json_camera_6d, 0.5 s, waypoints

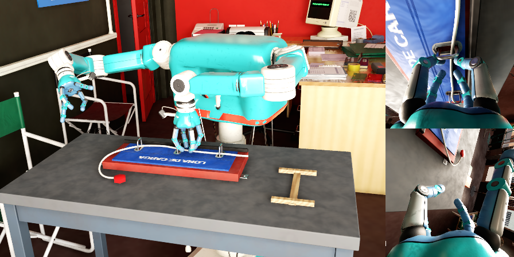R -400 -74 1469, 39 82 -42, -63 -10 -77, 30, tips 0 -22 123, 95 0 110, 0 22 123, -91 0 113. L -14 60 1382, 5 94 35, -35 -31 88, 27, tips 0 20 123, 20 0 123, 0 -20 123, -20 0 124. Base. Camera 578, -4 -94 -34
{"right": {"position": [-0.400, -0.074, 1.469], "rotation": [0.674, -0.566, -0.475, -0.627, -0.098, -0.773], "gripper": 0.030, "thumb": [0.000, -0.022, 0.123], "index": [0.095, 0.000, 0.110], "middle": [0.000, 0.022, 0.123], "ring": [-0.091, 0.000, 0.113]}, "left": {"position": [-0.014, 0.060, 1.382], "rotation": [-0.937, 0.165, -0.309, -0.347, -0.313, 0.884], "gripper": 0.027, "thumb": [0.000, 0.020, 0.123], "index": [0.020, 0.000, 0.123], "middle": [0.000, -0.020, 0.123], "ring": [-0.020, 0.000, 0.124]}, "base": [0.000, 0.000, 0.000]}

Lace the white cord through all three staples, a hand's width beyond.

{"right": {"position": [-0.400, -0.074, 1.470], "rotation": [0.674, -0.566, -0.475, -0.627, -0.098, -0.773], "gripper": 0.030, "thumb": [0.000, -0.022, 0.123], "index": [0.097, 0.000, 0.108], "middle": [0.000, 0.022, 0.123], "ring": [-0.094, 0.000, 0.110]}, "left": {"position": [-0.014, 0.067, 1.385], "rotation": [-0.938, 0.164, -0.305, -0.343, -0.313, 0.886], "gripper": 0.012, "thumb": [0.000, 0.011, 0.122], "index": [0.009, 0.000, 0.121], "middle": [0.000, -0.010, 0.121], "ring": [-0.010, 0.000, 0.121]}, "base": [0.000, 0.000, 0.000]}
